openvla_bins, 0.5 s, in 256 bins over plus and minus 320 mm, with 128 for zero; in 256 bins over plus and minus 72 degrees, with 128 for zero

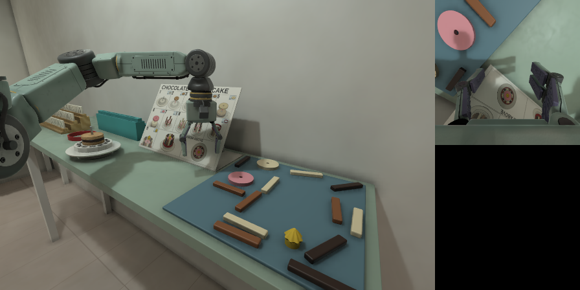R -51 14 620, -3 95 31, -99 3 -17, 88. Base. Camera 295, 2 -95 -32

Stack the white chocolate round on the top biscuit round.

179 138 128 128 128 128 186 128 128 128
